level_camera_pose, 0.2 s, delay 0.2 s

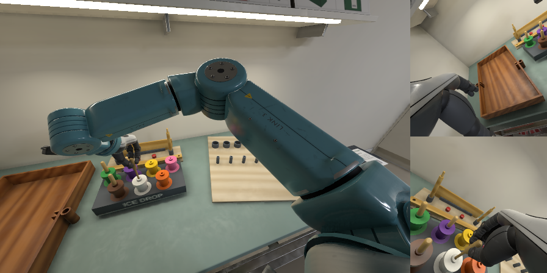R -240 316 331, 0 100 7, 9 -7 99, 4, tips 15 37 124, 24 56 125, 6 55 125. L -485 188 -103, 0 100 0, 62 0 -79, 96, tips 15 12 123, 21 -106 124, 4 -106 125. Base. Head -38 33. Camera 503, 0 54 84, 100 0 0
R440579333500600507509493599004t500500500i500500500m500500500 L379547224500600500562500421096t500500500i500500500m500500500 B500500500 E500500

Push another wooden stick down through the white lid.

R440590333500600507509493599000t501510497i499495498m500496498
